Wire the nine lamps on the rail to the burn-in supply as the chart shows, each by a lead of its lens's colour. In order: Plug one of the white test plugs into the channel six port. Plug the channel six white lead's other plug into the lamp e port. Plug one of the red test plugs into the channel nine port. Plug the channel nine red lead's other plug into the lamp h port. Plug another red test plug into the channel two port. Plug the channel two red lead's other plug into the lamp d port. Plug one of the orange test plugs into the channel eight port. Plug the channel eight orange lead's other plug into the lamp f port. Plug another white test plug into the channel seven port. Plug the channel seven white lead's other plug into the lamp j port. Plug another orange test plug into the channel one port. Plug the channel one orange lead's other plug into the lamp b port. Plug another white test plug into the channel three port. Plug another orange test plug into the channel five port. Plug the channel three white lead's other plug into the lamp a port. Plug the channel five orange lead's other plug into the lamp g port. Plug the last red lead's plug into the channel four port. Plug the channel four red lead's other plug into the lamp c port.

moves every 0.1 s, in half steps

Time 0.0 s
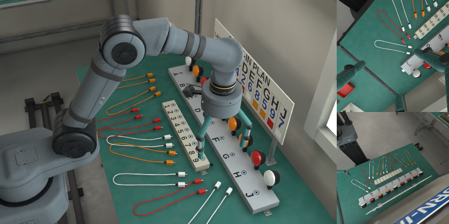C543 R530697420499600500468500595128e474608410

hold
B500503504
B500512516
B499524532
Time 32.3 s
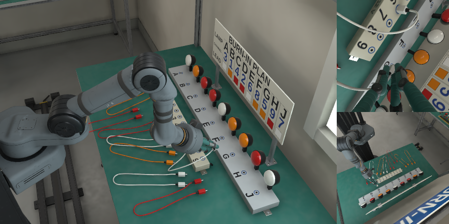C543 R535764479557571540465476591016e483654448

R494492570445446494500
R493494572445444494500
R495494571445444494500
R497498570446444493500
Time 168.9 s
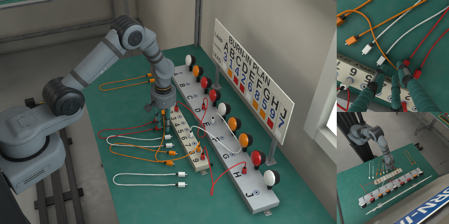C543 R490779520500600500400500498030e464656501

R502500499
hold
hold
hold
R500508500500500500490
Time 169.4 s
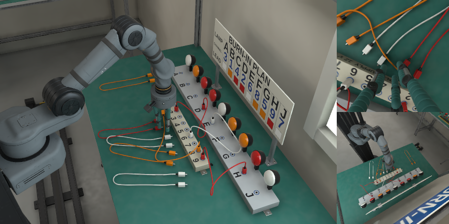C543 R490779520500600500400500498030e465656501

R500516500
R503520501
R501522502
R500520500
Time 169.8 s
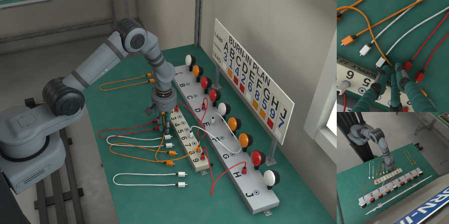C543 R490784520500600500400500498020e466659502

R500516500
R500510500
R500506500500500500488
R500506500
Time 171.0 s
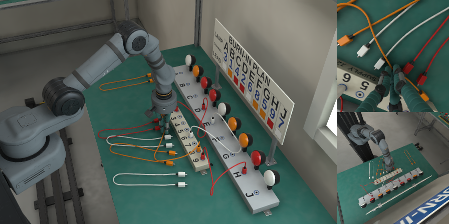C543 R490786520500600500400500498007e467662502

R499464506
R497444511500498500500
R494434518
R490432525500498500500
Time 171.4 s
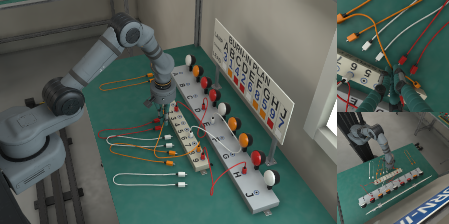C543 R489773523500600500400500498007e463654501

R487434532498496501500
R481436538498494501500
R476440541500494500500
R472444541500494500500
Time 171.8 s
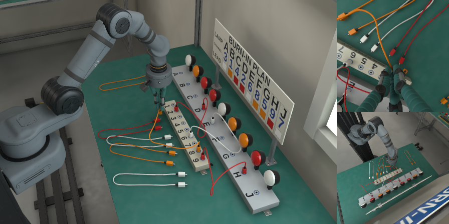C543 R485760531501600500400501494007e455646502

R464450541498492501500
R456460539498492501500
R448474534500494500500
R444504516500494500500
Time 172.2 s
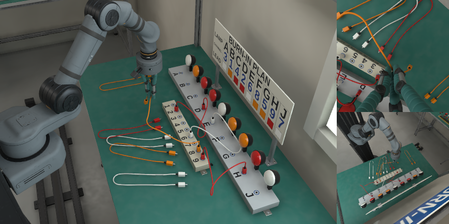C543 R475752539501600500401501488007e446641505

R450534496500494500500
R466554479501494502500
R482562471501494502500
R493566466501494502500
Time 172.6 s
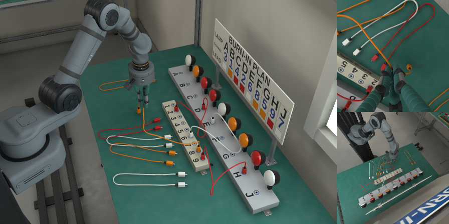C543 R469765534500600500401500483007e445643507

R499568468500494500500
R504568472
R505568478500498500500
R504558483
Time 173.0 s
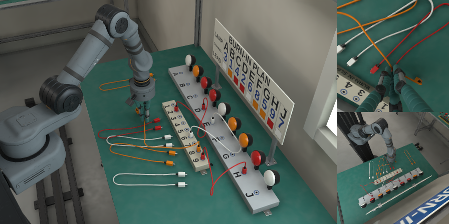C543 R469779528500600499402500481007e452651510

R502544492
R501524497
hold
hold
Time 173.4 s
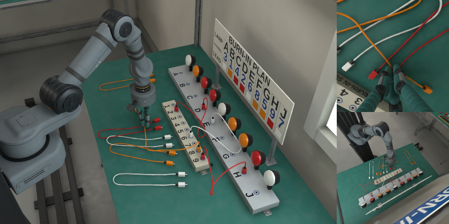C543 R469784528500600500402500481007e454655512

hold
R500500500500500500523
hold
hold
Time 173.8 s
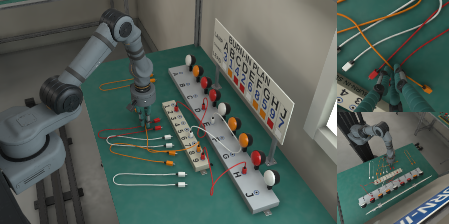C543 R469784528500600500402500481014e454655512

hold
hold
hold
R498498501
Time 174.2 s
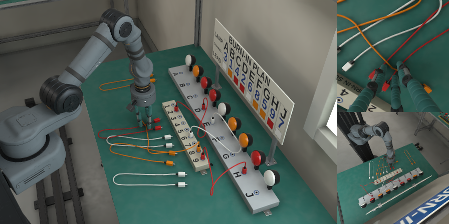C543 R469784528500600500402500481030e454655512

R497486502503508508500
R492472505508518516500
R491464508516536533500
R491462512524550546500
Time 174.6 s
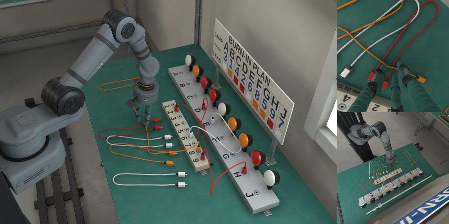C543 R467778529485598508401485499030e458653506

R490462518528556553500
R488466522531558554500
R485476528531558554500
R484488531530558552500
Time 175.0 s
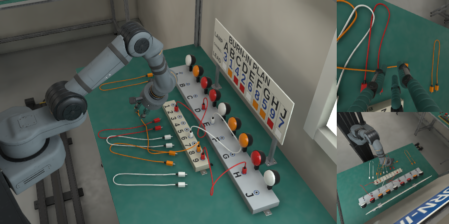C543 R464772534460582540421446531030e471657492

R485504533530558552500
R487514532530560552500
R488522531530560552500
R490528530528558549500
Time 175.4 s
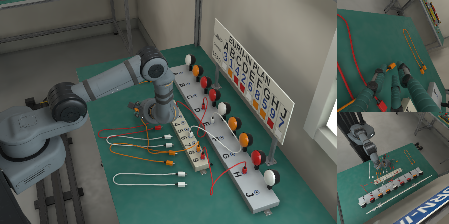C543 R461775541458554573465416541030e483674484

R488536533519542535500
R486538537513524520500
R488526526505512508500
hold
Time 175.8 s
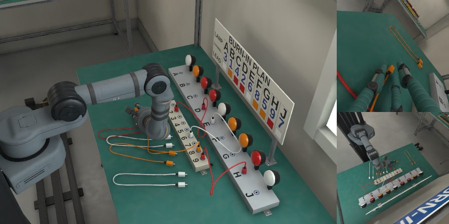C543 R459781548465542584483409539030e485691485

hold
hold
R500506512
R499510522
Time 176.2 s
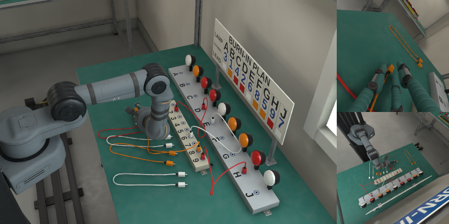C543 R459782549465542584483409539030e484692485

R497512521
R497514511
R497512507
R499508506502500499478
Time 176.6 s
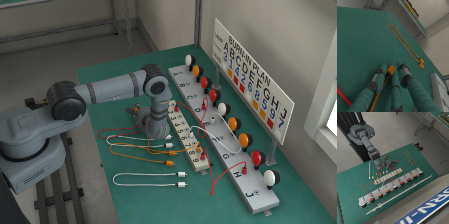C543 R459784551465542584483409539029e483694488

R499508506
R500510507
hold
hold
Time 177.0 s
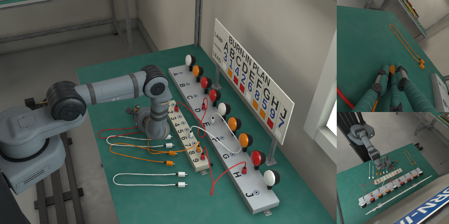C543 R458785551464542584483409538017e483695488

hold
hold
hold
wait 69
R501498502
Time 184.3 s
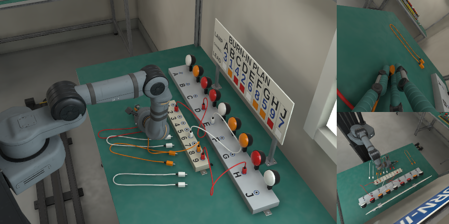C543 R458785551465542584483409538016e483695488

R497474499497500499500
R494440494495498496500
R501406483489492490500
R509386473482486486500
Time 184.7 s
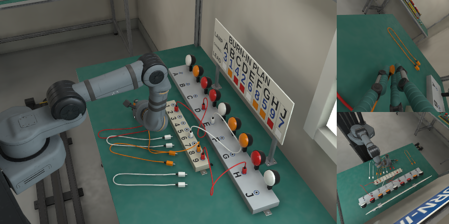C543 R458773550466547581479412542016e482680488

R528384461476480480500
R543392455471478476500
R563404447469476472500
R581418440468476471500
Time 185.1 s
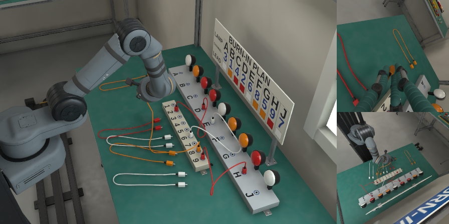C543 R466749540465569564457428554016e469646481

R598434434466476467500
R606450432464476466500
R614464429465478463500
R618478429463478459500
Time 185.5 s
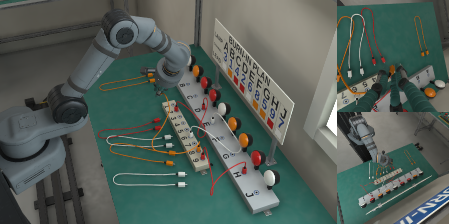C543 R488738525476589538432456559016e462638476

R622496431463478459500
R624510435462480458500
R625526439464480457500
R622540446464480454500
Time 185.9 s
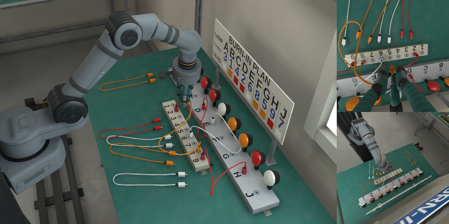C543 R513739511499599511416494553016e465642479

R616562456465482456500
R606578469468486461500
R592596485477490470500
R578606496485492479500
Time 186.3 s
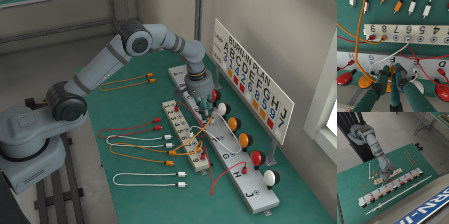C543 R535756504524596490413526542016e472655487

R557596505
R539574506499498494500
R524538504
R514512500
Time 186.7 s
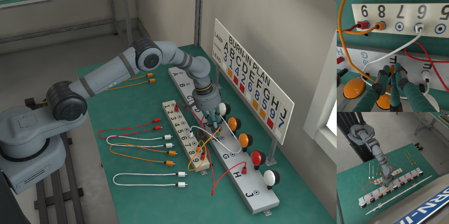C543 R544771505529595487413532539016e478670490

R513502502
R511502503
R509502504
R509500504
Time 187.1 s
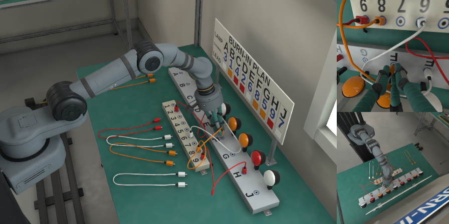C543 R546772505529595488414532539016e479672490

hold
hold
hold
hold
R500506500
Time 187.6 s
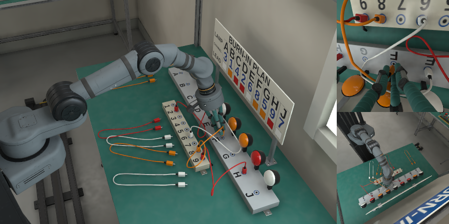C543 R546771505530595488414532539016e479673490

R501514502
R501514502
R501512502
R500510500
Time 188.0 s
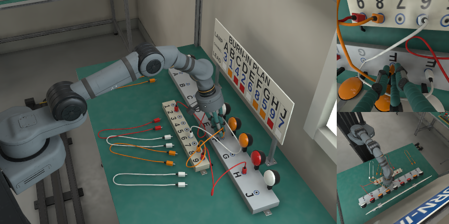C543 R547774505530595487414532539016e480675491

R500512500
R501516502
R501518502
R501522502
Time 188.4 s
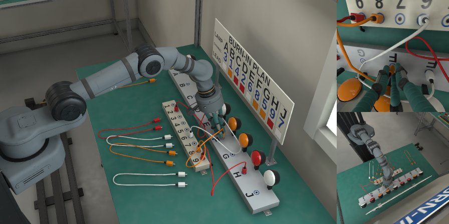C543 R547775505530595487414533539016e480676491

R501524502
R501524502
hold
hold
hold
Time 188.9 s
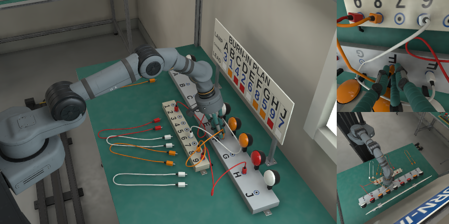C543 R547776506530594487414533539016e480677491

hold
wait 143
R498508501
R498502501501500502513
R498500501
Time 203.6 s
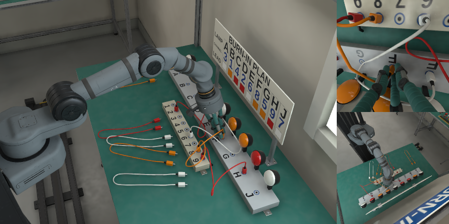C543 R547776506530595487414533539018e480676491

hold
hold
R502500499
hold
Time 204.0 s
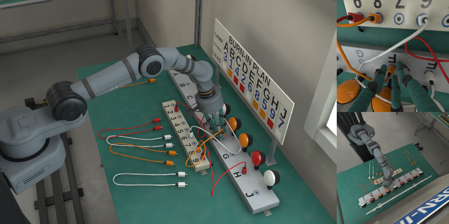C543 R547776506530595488414532539029e480676491

R498496501
R490472504
R483440506
R473404510
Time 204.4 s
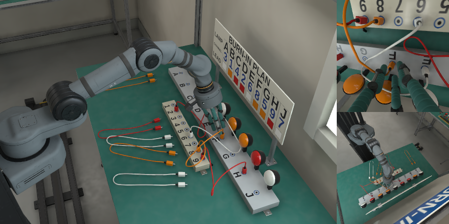C543 R544767507530595488414532539029e478670491

R463382509501502502500
R455380504507518500500
R454386498518536498500
R452400487527552495500
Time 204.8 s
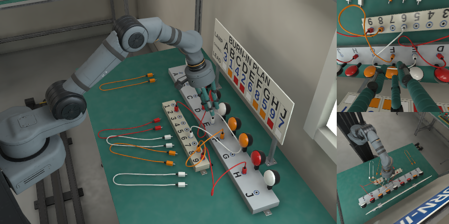C543 R535742507531595492423530556029e468649488

R452418476534564493500
R449438463538568488500
R446456451538568486500
R444476441537566484500
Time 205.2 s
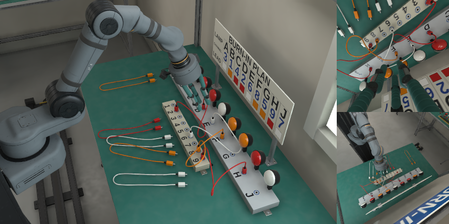C543 R524730499539592501463514592029e452632478

R449492437537562484500
R457504442533554484500
R463512452527544486500
R470516462523536488500
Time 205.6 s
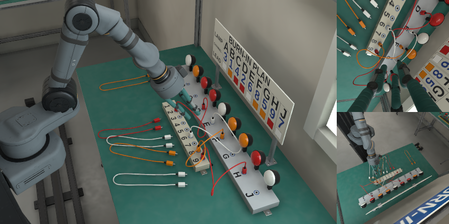C543 R515731487552585506500493600030e438625474

R474516466521532489500
R477518463521530489500
R476520458522532486500e479516497
R476528454527536483500e495518484
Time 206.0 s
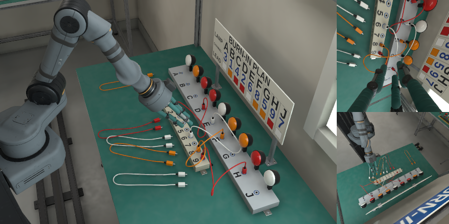C543 R509735480562578508521473594029e432628475

R476534449532538480500e503528475
R472542447538542478500
R471548445543546478500
R472558447547546478500
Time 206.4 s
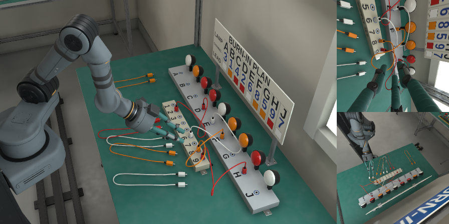C543 R503745469576564507542442570029e436637467

R475568452551546476500
R478574462555546475500
R484580470558546476500
R493592485556542480500
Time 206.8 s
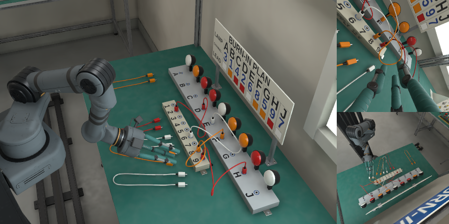C543 R499762461588548502546414524029e445665455

R501606502549538484500
R508596516531524490500e489618554
R510574524516512495500
R509538518
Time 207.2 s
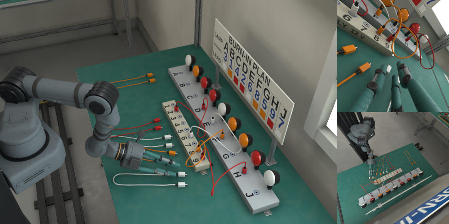C543 R500780463591541497541409498029e445691462

R507514507
hold
hold
hold
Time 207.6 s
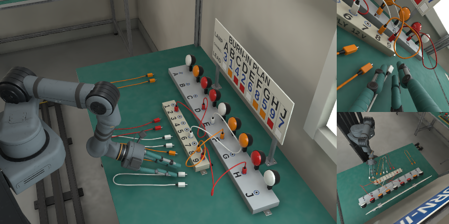C543 R501781464591542497542409498029e445693463

hold
R510506496
R515514493
R513516494
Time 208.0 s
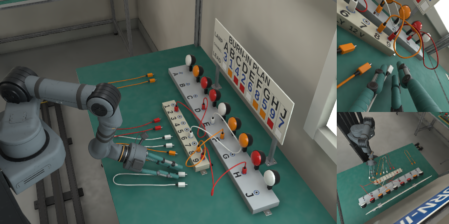C543 R503783463591542497542409498029e446694463

R511514498
R507510500
R507508500500500500478
hold
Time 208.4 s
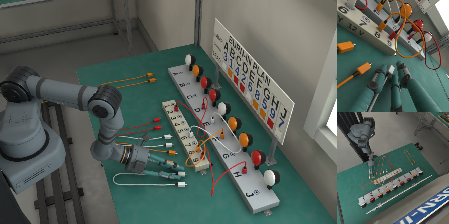C543 R504785463591541498541409499027e447696462

R502508499
hold
R500502500
hold
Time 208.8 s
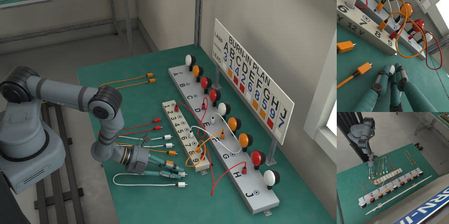C543 R504785463591541497541409499017e447697462

hold
hold
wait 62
R490476504491492501500
R481452507481480500500
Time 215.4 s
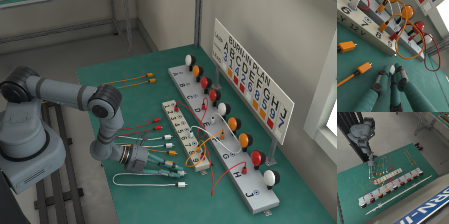C543 R503782463591542499542409505016e446695462

R480442513464464499500
R483448515448448497500
R488454519443442495500
R489456521441440496500
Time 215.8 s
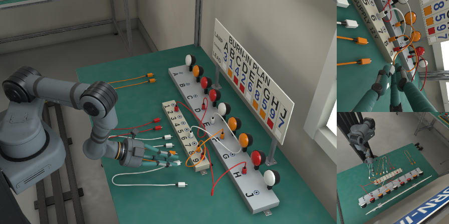C543 R499771467588544516530419551016e445683451

R490458522442438498500
R491460524442438498500
R495462526441440499500
R498464532441440499500
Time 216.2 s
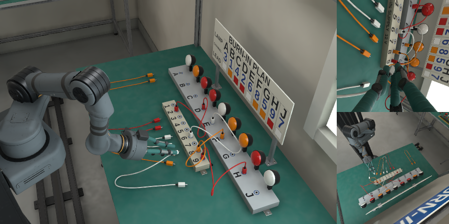C543 R498764472579553531503446584016e442666447

R502468534441440499500
R506472536441440499500
R510476539442440498500
R514482541442440498500
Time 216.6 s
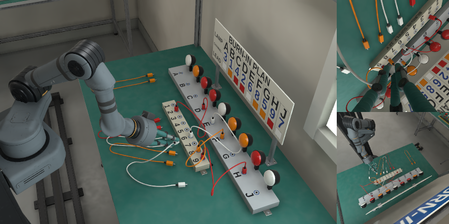C543 R499757480561569537456491589016e439651456

R518488541442440498500
R519494538442442498500
R523502537442442498500
R526510534442442498500
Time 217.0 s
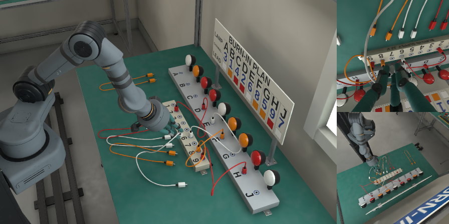C543 R503757488548582530425521562016e440644470

R528516530444442497500
R530522526444442497500
R535532526443442495500
R536542524447446495500
